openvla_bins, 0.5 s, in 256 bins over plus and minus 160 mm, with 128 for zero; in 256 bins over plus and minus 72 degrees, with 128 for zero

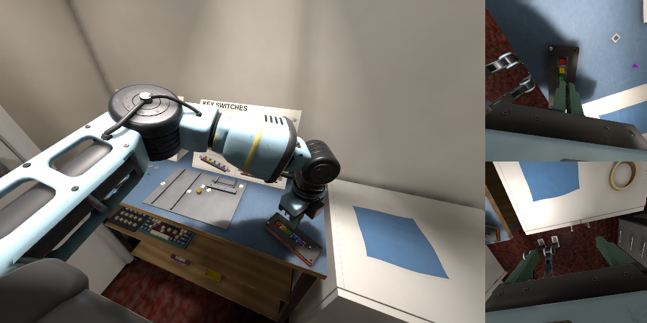R 453 166 223, 0 80 60, 95 19 -25, 110. L 145 168 450, -1 80 60, 83 -32 45, 5. Base. Camera 467, 0 -80 -60

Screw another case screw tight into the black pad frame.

128 128 128 128 128 128 255 173 155 102 128 93 102 1 128 128 128
